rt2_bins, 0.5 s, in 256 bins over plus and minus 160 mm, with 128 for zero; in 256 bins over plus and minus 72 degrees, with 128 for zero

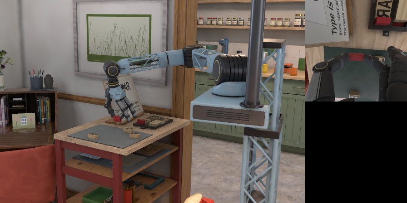R 732 -229 82, -2 -20 -98, -99 15 -1, 39, tips 0 -32 175, 30 97 175, 0 30 178, -30 99 175. Base. Camera -229 1670 616, 36 -91 -21, -93 -37 1

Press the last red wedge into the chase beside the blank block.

0 37 79 127 128 128 127 214 128 128 128 128 127 128 128 129 128 128 124 129 128 128 128
